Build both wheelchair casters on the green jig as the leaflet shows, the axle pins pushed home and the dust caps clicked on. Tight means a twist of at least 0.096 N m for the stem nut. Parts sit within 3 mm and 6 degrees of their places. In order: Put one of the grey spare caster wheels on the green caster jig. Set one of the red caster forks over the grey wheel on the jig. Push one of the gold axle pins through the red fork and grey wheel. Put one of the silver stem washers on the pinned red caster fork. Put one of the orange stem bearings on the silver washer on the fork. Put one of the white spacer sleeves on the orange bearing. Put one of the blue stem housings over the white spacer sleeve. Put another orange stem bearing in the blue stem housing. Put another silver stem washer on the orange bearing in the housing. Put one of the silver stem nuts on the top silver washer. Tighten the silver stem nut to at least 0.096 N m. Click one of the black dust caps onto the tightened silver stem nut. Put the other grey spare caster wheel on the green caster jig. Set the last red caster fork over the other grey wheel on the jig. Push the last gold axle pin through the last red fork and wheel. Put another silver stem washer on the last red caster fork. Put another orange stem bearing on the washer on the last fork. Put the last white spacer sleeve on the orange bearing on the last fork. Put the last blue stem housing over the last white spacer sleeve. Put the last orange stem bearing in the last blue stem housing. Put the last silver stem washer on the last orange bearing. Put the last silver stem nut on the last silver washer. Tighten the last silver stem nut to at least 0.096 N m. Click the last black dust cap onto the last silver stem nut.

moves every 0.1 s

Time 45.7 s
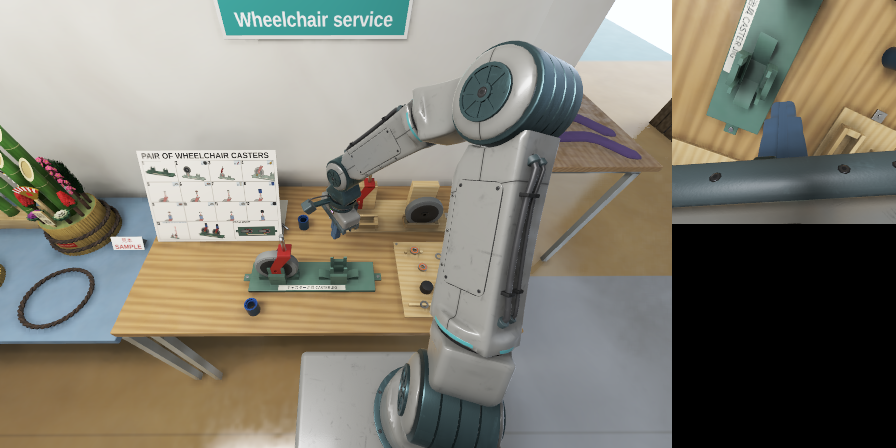C551 R501664372489599500442494581000e548541325 E500551

R478511524506453505500
R478511524507453506500
R478511524508453506500e517535528
R479512525509453505500e517537527
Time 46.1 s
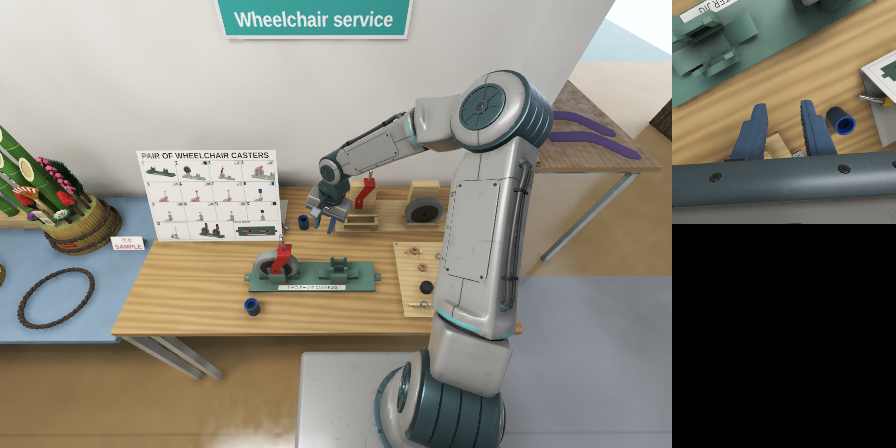C551 R492668382482598499406483528030e554554337 E500551

R479511525510453505500e513538525
R478511524511454505500e510538523
R478511524511454505500e508540522
R478512524512454505500e506541521
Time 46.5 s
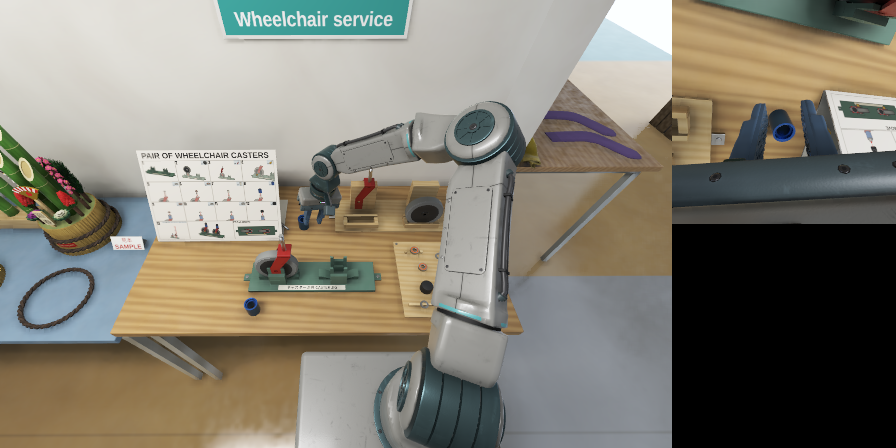C551 R483673392475597499410477462030e559569347 E500551

R478512524513454505500
R478511524514455506500
R478511524515455506500
R479511524516455505500
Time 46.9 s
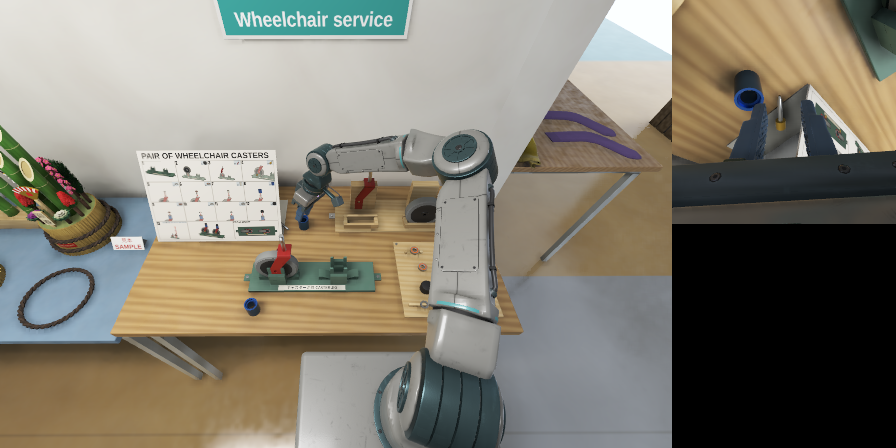C551 R474678402468595500453484413030e559586354 E500551

R478513523516456505500e492540512
R478519519514464504500e488542512
R479527515511474503500e486538509
R483526508507485502500e486526506
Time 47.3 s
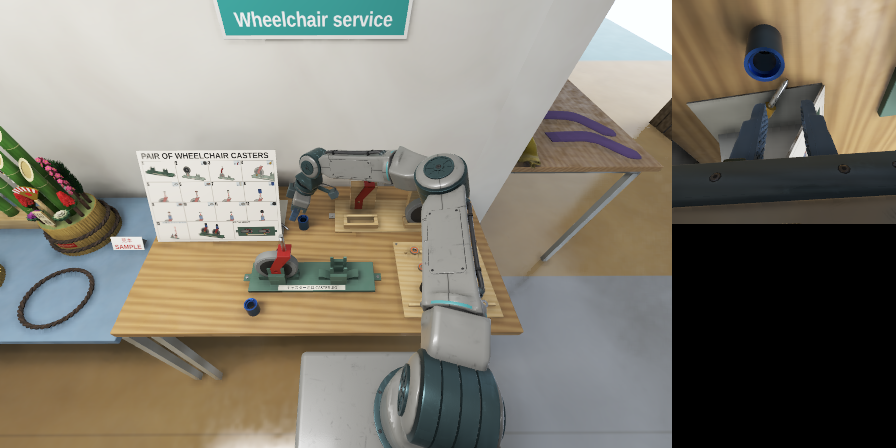C551 R465686409463593500497499400030e554602359 E500551

R489521503
R496511500
R499504500
hold
hold
